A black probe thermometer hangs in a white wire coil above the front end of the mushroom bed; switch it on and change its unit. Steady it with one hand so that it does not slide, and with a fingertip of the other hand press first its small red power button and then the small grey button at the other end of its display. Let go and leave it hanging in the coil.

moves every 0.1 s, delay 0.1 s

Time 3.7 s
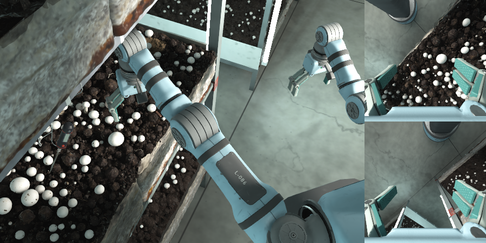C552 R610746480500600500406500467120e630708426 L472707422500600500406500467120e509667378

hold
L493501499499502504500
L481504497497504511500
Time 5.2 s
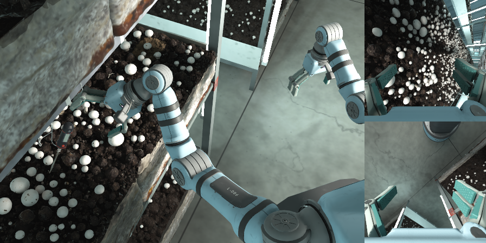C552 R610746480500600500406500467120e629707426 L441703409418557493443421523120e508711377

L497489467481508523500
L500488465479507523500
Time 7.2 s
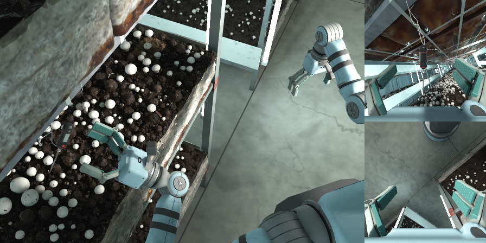C552 R610746480500600500406500467120e630707426 L449679373417445512496528596120e490722307

L500499500499500501500
hold
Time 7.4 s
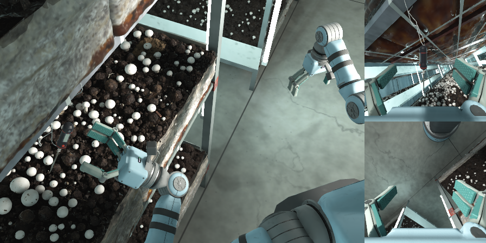C552 R610746480500600500406500467120e629707426 L449679373418445513496529596120e490721307

L500500500500500500475
L496496500
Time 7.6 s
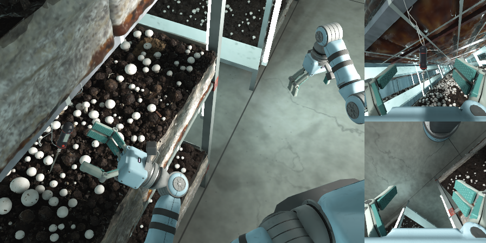C552 R610746480500600500406500467120e629707426 L449679373418445513496530595120e489721307

L490489500500499500460
L485484500500498500460
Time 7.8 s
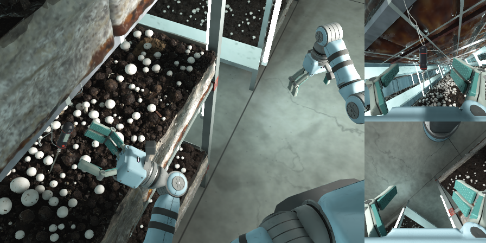C552 R610746480500600500406500467120e629707426 L448678373418445513495529595106e489720307

L483484501501499500460
L485487502501500500467
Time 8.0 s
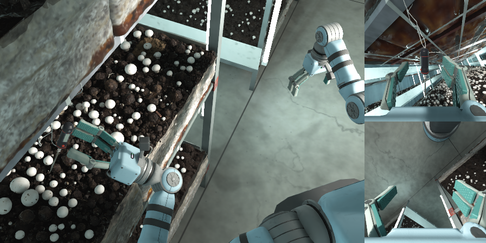C552 R610746480500600500406500467120e629707426 L444674373418444512494529595068e487717307

L487491501
L493494501
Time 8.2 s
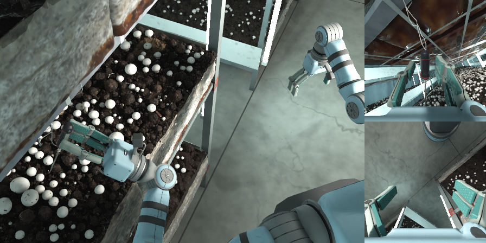C552 R610746480500600500406500467120e629707426 L441672374418444511494528596044e486714308

hold
L500499500
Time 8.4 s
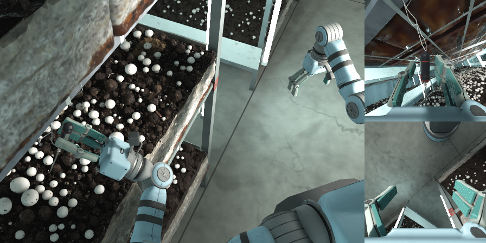C552 R610746480500600500406500467120e629707426 L440671374418444511494529596044e486712308

L500500500500500500469
hold
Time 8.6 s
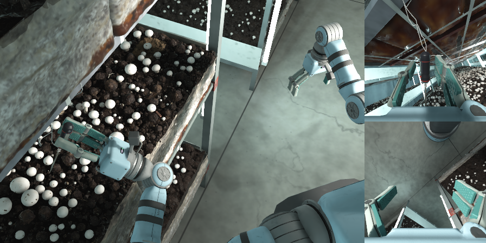C552 R610746480500600500406500467120e629707426 L440671374418444512494529596042e485712308

hold
hold
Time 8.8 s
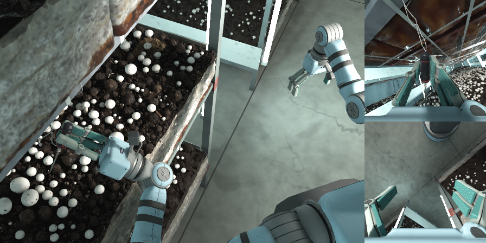C552 R610746480500600500406500467120e629707426 L440671374418444511494529596021e486713308

hold
L501499500500500499492
L501498500501500498500
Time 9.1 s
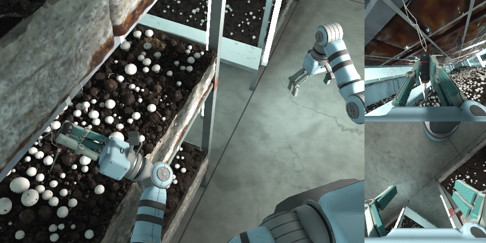C552 R610746480500600500406500467120e629707426 L440671374418444511494529596020e486713308

L503494501
L506489503
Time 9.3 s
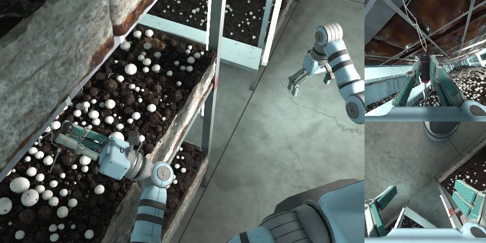C552 R610746480500600500406500467120e629707426 L439670374417446511494528596020e486713308

L509484505
L511480506
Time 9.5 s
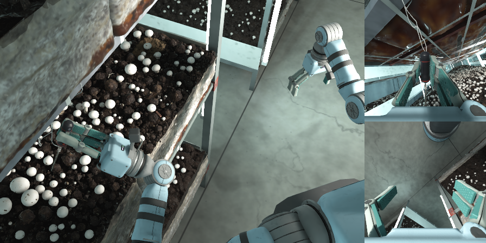C552 R610746480500600500406500467120e629707426 L440668374416446511495528596020e486714310

L512477507
L513476507
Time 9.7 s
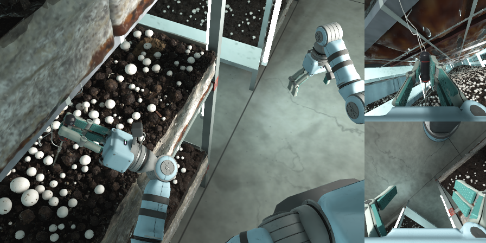C552 R610746480500600500406500467120e629707426 L442665376416446511494528596020e486717314

L511479506
L509483505500500500500
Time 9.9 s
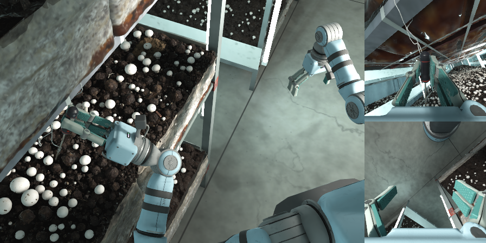C552 R610746480500600500406500467120e629707426 L444660377416447511494528596020e487720319

L506489503
hold
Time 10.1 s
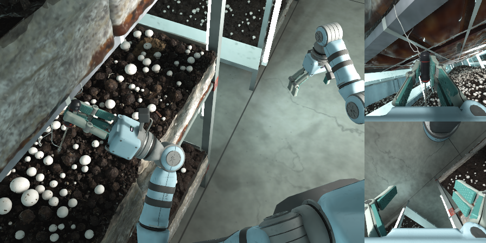C552 R610746480500600500406500467120e629707426 L446656378416447510494528596020e488722324

hold
hold
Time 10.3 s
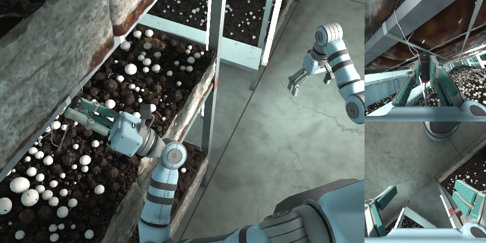C552 R610746480500600500406500467120e629707426 L447655379416447510494528596020e488722326

hold
L504493502
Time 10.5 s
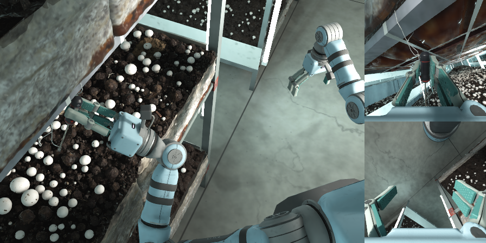C552 R610746480500600500406500466120e629707426 L447655379416447511495528596020e488722325

R499499500500500501500 L508487504500500500500
R494495500500502506500 L512490505501502500500
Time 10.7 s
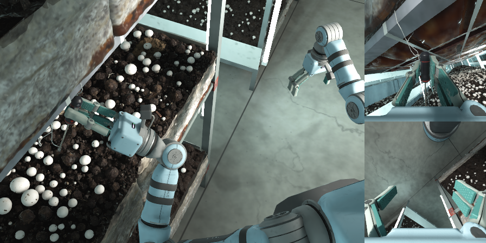C552 R610746480500600500406500467120e629707426 L447654379416447511494528596020e488723327

R487490500499505511500 L516497507502504500500
R478483499498508519500 L519503510506509498500
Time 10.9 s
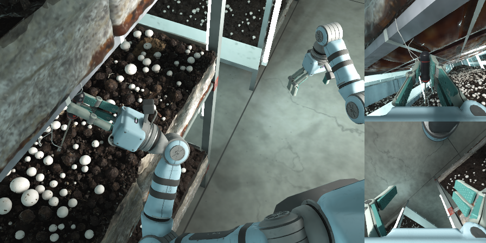C552 R609745480497600500406497467120e630707426 L449652380416447511495527596020e489724331

R472478499497510525500 L520506514510514496500
R469475499496511528500 L522508519513519493500
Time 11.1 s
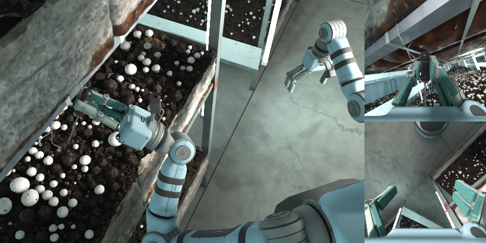C552 R605742480486599499405486472120e631707427 L453652382416448513501524597020e492727335

R468474499495510529500 L523508524516523491500
R469473499494510529500 L526507528519527489500
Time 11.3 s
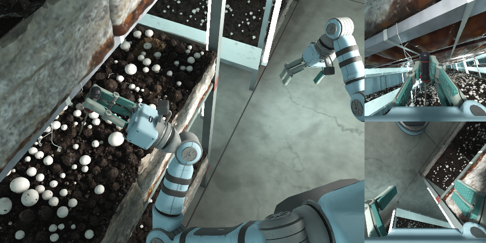C552 R598737479467594499407468480120e633707427 L457654386416450519514515598020e495730339

R470471498492509529500 L528506532522530487500
R471470496491509529500 L530505532522531486500
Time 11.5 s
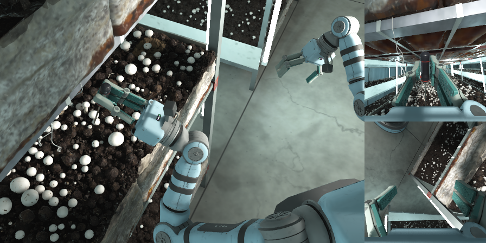C552 R592732479449586498415449488120e636708428 L462656391416453528532500595020e499733345

R472469495490508529500 L531504532522532485500
R474469493489507528500 L532502531522532484500
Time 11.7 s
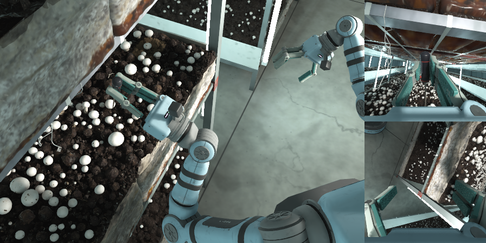C552 R586725478433574497426433497120e638709428 L468657398419456538550482585020e504736351

R475467492488507528500 L533502531522532482500
R477466491486506528500 L534502530521532481500
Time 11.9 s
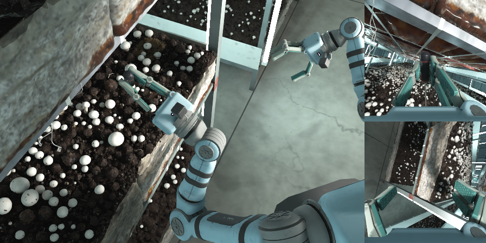C552 R580719477420560495440421506120e639711428 L475657404424458549564463568020e508737356

R479465491485505527500 L536501529520532481500
R481465491485504526500 L536500528518531480500
